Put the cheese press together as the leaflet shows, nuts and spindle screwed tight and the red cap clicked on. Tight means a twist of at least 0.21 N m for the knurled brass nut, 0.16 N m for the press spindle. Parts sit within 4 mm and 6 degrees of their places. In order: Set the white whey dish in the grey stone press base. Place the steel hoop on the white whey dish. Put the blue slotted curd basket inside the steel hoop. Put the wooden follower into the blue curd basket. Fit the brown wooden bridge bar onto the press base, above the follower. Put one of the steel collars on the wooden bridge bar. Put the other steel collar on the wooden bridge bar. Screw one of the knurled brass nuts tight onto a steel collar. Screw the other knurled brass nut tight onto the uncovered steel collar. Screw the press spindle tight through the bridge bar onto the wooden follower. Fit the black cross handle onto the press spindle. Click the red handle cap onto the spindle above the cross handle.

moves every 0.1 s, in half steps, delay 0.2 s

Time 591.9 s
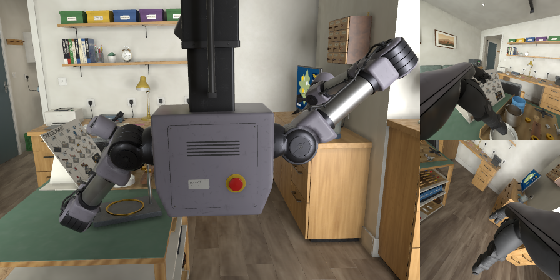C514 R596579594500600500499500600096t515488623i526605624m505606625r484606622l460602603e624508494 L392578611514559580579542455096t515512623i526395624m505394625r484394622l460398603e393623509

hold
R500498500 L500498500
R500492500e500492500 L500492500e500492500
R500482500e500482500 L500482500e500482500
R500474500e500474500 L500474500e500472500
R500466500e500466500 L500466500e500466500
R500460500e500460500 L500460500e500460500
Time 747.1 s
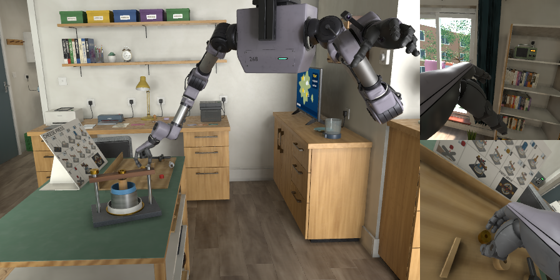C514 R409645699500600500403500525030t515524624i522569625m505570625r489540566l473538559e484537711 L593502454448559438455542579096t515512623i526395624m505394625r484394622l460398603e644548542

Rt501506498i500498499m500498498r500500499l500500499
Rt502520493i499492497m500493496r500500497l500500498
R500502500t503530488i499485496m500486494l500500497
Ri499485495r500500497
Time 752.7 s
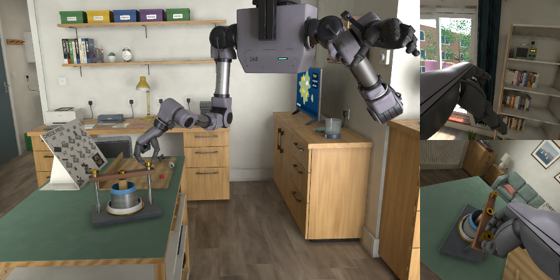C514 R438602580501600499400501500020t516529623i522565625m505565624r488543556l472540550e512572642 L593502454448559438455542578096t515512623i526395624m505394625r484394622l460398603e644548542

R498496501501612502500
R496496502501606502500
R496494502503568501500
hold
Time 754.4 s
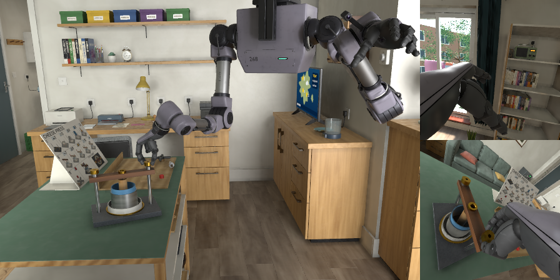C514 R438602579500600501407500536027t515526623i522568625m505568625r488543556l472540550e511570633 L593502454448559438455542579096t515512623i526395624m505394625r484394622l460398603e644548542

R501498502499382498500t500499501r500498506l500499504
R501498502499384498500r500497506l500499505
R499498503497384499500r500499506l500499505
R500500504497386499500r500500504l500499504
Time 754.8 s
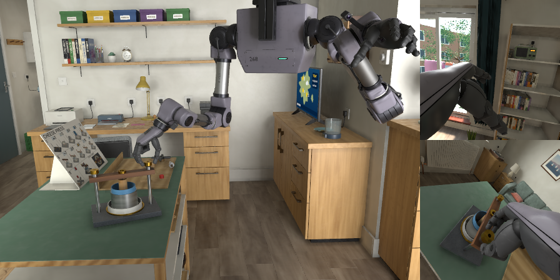C514 R438602580500600501415501447034t515522624i523571625m505571625r488541560l472539553e503570660 L593502454448559438455542579096t515512623i526395624m505394625r484394622l460398603e644547542

R499500503498384496500i500501500r500500503l500499503
R499500503498384496500l500499502
R497498504498384496500r500500501
R496498502498382496500
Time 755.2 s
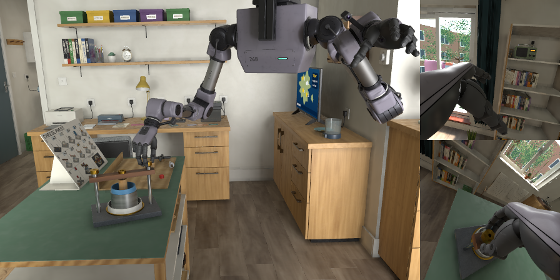C514 R438602580499600501479501402034t515522624i523571625m505571625r489540565l473538559e479559675 L593502454448559438455542579096t515512623i526395624m505394625r484394622l460398603e644548542

R496496500498384496500
R496496500500384496500t500502500i500499500m500499500
R497498499501384497500t500505500i500496500m500495500
R499498498501388497500i499493500m500501500
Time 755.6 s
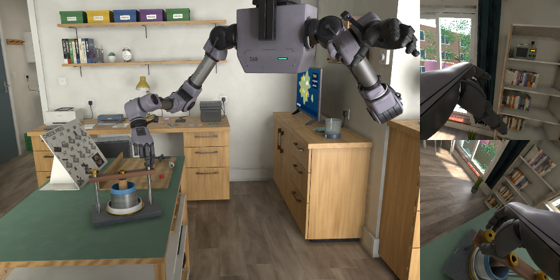C514 R438602581499600500549501413034t515522624i523572625m505572625r489540566l473537559e467554669 L593502454448559438455542578096t515512623i526395624m505394625r484394622l460398603e644548542

R500498500501424497500t500504500i500501500m500501500
R500498500501464497500t500504500
R499500503502490499500t500504500
R500500500502508499500t500505499i500496500m500497500
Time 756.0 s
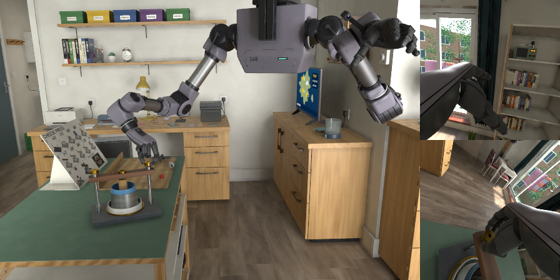C514 R437602580500600499594500465027t515527624i522569625m505571625r489540566l473537559e465556647 L593502454448559438454542578096t515512623i526395624m505394625r484394622l460398603e644548542

R500500500503550501500t501517494i499489498m500491497r500500498l500500498
R503500501501590502500t503529488i499483496m500485495r500500497
R505500502500612500500t503531486i499483495m500485494r500500497l500500497
R504500500497618499500t504531486i499482494m500484494r500500497
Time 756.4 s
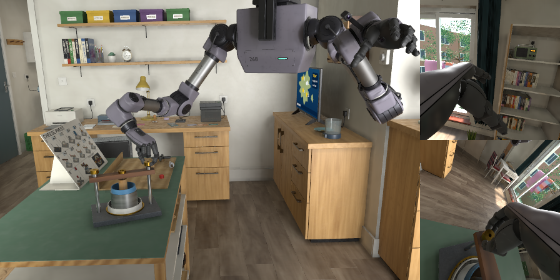C514 R437602581500600500591500458022t515531624i522568625m505569625r489540565l473537559e465555649 L593502454448559438455542579096t515512623i526395624m505394625r484394622l460398603e644548542

R504500498498616501500r500500497l500500498
R503500496498616501500t505531486r500500497l500500498
R503500496496616502500r500501497l500500498
R500500496497616504500
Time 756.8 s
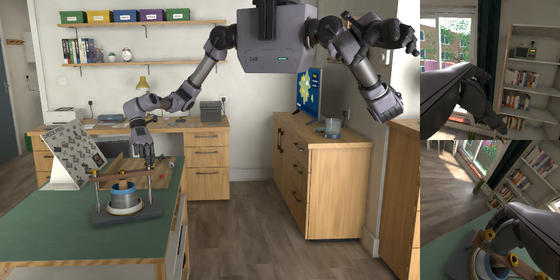C514 R438602581500600501532501405020t514532624i522567625m505569624r489540561l473538556e469554672 L593502454448559438455542579096t515512623i526395624m505394625r484394622l460398603e644547542

R500500496499618503500t505531486i499483495r500501498l500501498
R498500496501618502500
R498500496501620502500m500486495r500501498l500501498
R498500496502618504500
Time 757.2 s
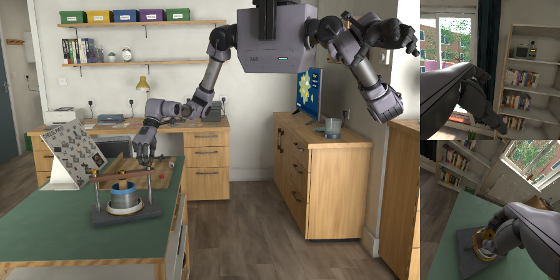C514 R438602580501600500444500417020t515532624i522567625m505568624r488541558l473538553e496568667 L593502454448559438455542579096t515512623i526395624m505394625r484394622l460398603e644548542

R496500497504618503500
R496500497504620503500r500501499l500501499
R495500498503618501500
R495500498503618501500
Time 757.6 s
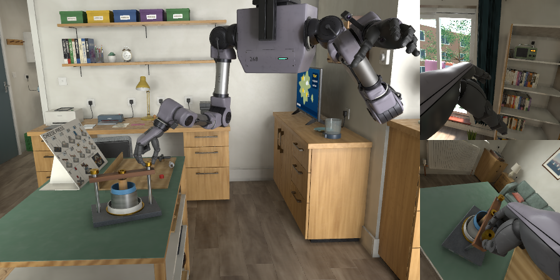C514 R438602580501600499403501475020t515532624i522567625m505568625r488542556l473539551e510572650 L593502454448559438455542578096t515512623i526395624m505394625r484394622l460398603e644548542

R496500500503618501500
R496498500503612501500t505533485l500501500
R496498502504574500500
R497498504504530500500
